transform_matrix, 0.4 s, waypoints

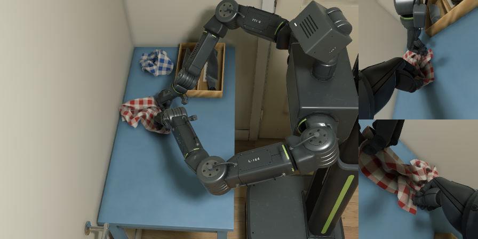R 582 -201 793, 0 0 -100, 100 3 0, 0, tips 12 38 105, 18 44 106, 3 41 105, -10 38 102, -23 40 92. L 564 -69 842, 12 7 -99, -49 87 0, 0, tips 13 -39 102, 18 -47 105, 3 -46 105, -10 -41 103, -23 -44 92. Base. Camera 338 872 2154, 11 -60 -79, -99 -8 -8
right matrix: -0.026 1.000 0.002 0.582 1.000 0.026 0.002 -0.201 0.002 0.002 -1.000 0.793; gripper: 0.000; thumb: 0.012 0.038 0.105; index: 0.018 0.044 0.106; middle: 0.003 0.041 0.105; ring: -0.010 0.038 0.102; little: -0.023 0.040 0.092
left matrix: -0.862 -0.493 0.119 0.564 -0.488 0.870 0.070 -0.069 -0.138 0.002 -0.990 0.842; gripper: 0.000; thumb: 0.013 -0.039 0.102; index: 0.018 -0.047 0.105; middle: 0.003 -0.046 0.105; ring: -0.010 -0.041 0.103; little: -0.023 -0.044 0.092
base: 0.000 0.000 0.000

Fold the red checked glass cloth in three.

right matrix: -0.025 1.000 -0.002 0.581 1.000 0.025 0.002 -0.202 0.002 -0.002 -1.000 0.805; gripper: 0.004; thumb: 0.012 0.033 0.105; index: 0.017 0.045 0.106; middle: 0.003 0.046 0.105; ring: -0.010 0.046 0.102; little: -0.024 0.047 0.092
left matrix: -0.862 -0.493 0.119 0.565 -0.488 0.870 0.070 -0.069 -0.138 0.003 -0.990 0.842; thumb: 0.013 -0.041 0.101; index: 0.018 -0.042 0.103; middle: 0.003 -0.044 0.104; ring: -0.010 -0.042 0.103
